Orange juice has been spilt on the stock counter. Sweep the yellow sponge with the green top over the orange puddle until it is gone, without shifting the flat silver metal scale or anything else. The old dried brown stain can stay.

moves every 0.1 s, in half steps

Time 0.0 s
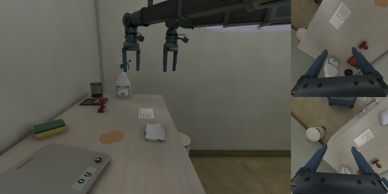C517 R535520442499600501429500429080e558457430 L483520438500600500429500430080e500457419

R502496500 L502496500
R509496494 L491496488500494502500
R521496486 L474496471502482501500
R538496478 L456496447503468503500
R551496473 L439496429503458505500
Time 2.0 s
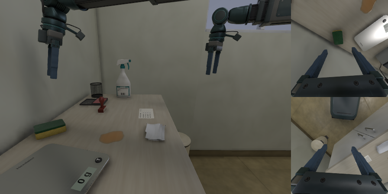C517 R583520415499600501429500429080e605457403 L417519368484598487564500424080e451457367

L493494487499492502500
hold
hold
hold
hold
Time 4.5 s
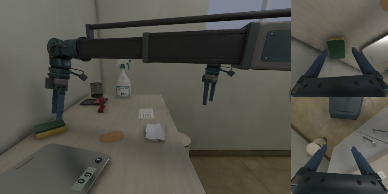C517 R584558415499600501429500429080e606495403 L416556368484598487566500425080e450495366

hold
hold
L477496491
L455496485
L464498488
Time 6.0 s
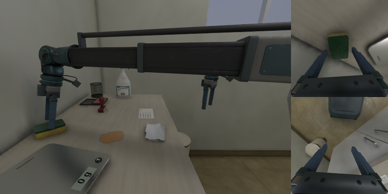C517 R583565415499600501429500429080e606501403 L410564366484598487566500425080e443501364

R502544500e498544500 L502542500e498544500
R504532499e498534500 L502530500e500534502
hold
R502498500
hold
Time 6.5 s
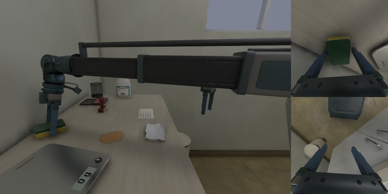C517 R584571415499600501429500429080e606508403 L410570366484598487566500425080e443508364

hold
L502496500500500500460
L502496500500500500460
L502496500500500500460
hold
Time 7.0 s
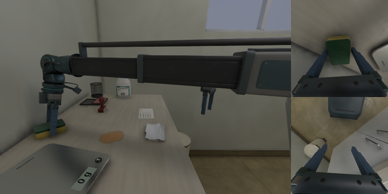C517 R583571415499600501429500429080e606508403 L410570366484598487566500425069e443508364

L504496499500500500460
hold
hold
hold
hold
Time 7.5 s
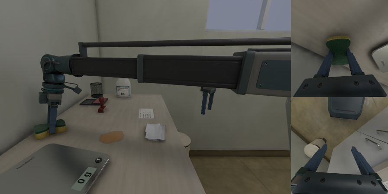C517 R583571415499600501429500429080e606508403 L410570366484598487566500425040e443508364

L502496500500500500496
hold
hold
hold
hold
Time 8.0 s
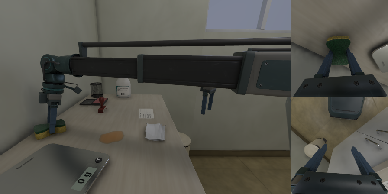C517 R583571415499600501429500429080e606508403 L410570366485598487566500425040e443508364

R502492500 L502490501
R502478500e498482500 L502476501e500482502
R502464500e498468500 L502462500e500468500
R504460499e498462500 L502458500e500462500
R504468499e498470500 L502466500e500470500
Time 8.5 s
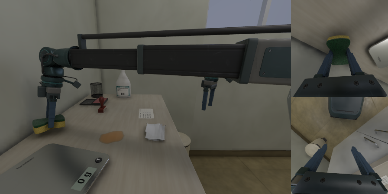C517 R584564415499600501429500429080e606502403 L410563366485598487566500425040e443502365

R502484500
hold
hold
L502496500
hold
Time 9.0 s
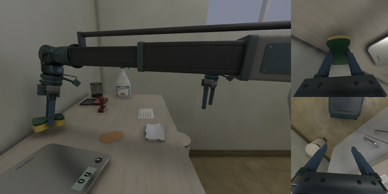C517 R583563415499600501429500429080e606500403 L410562366485598486566500425040e443500365

L508496500
L527496499500496500500
L552494501500492500500
L579494503500490500500
L598496502500488500500
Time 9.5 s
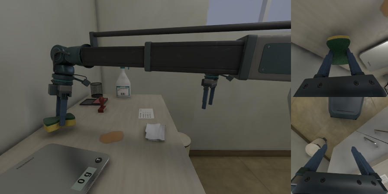C517 R583563415499600501429500429080e606500403 L422562366485598486570500429040e453500365

L605496500500486500500
L605496500500486500500
L606496502500486500500
L599496502500486500500
L579496501500490500500
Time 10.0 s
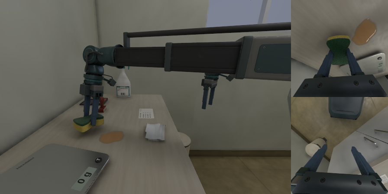C517 R584563415499600501429500429080e606500403 L449562366487598484579500438040e478500365

L554496501500492500500
L527498501
L510498499
hold
hold
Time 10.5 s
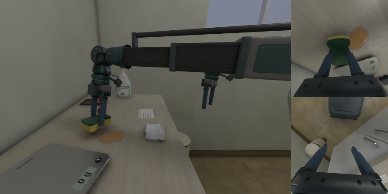C517 R583563415499600501429500429080e606500403 L454562366487598484580500440040e485500365

R502500500 L502498500
R502510500e498512500 L502508500e498512500
R502524500e498526500 L502524500e498526500
R502536500e498538500 L502536500e498538500
R502536500e498538500 L502534500e498538500
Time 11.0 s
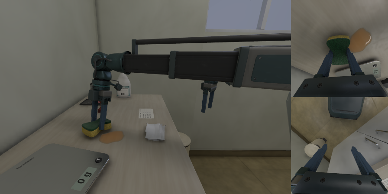C517 R583569415499600501429500429080e606505403 L454568366487598483580500440040e485505365

R502524500e498526500 L502522500e498526500
hold
R502498500
hold
hold
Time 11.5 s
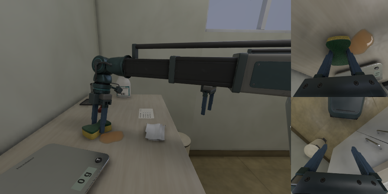C517 R584571415499600501429500429080e606509403 L454570366487598483580500440040e485509365

L510496491
L520496482
L534496473
L543496466
L546496463
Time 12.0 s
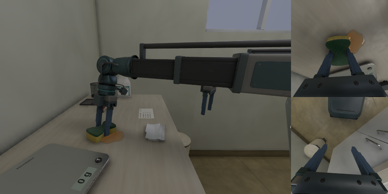C517 R584571415499600501429500429080e606509403 L461570361487598484580501440040e491509360

L548496463
L549496465
L547496465
L544496470
L540496480
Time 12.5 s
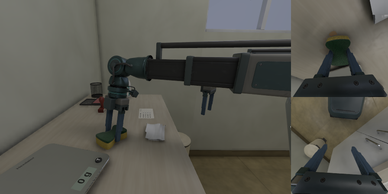C517 R584571415499600501429500429080e606509403 L472570352487598484580501440040e503509352

L536496497
L530498513
L521498526
L510498532
L492498533
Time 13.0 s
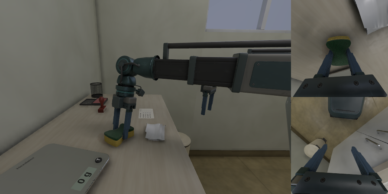C517 R584571415499600501429500429080e606509403 L477570357487598483580500440040e508509355

L473498532
L460498531
L456498532
L455498534
L455498534
